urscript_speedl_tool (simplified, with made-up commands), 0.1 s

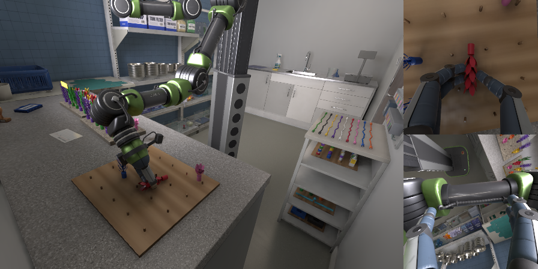R -243 -226 1253, 0 100 0, -91 0 -42, 126, tips 0 -75 146, 12 74 147, -12 74 147. L -129 381 437, 24 95 18, 60 0 -80, 18, tips 0 18 145, 12 -17 146, -12 -17 146. Base. Camera 1324, 3 45 89, 100 -6 0

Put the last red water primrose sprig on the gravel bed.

right: speedl(in_tool([0.004, 0.002, 0.000, 0.00, 0.00, 0.00]), a=5)
right: rq_move(0)
right: set_thumb([0.000, 0.000, 0.000])
right: set_index([0.000, 0.000, 0.000])
right: set_middle([0.000, 0.000, 0.000])
left: speedl(in_tool([0.043, 0.000, -0.133, 0.00, 0.00, 0.00]), a=5)
left: rq_move(248)
left: set_thumb([0.000, 0.000, 0.000])
left: set_index([0.000, 0.000, 0.000])
left: set_middle([0.000, 0.000, 0.000])
set_base([0.000, 0.000, 0.00])
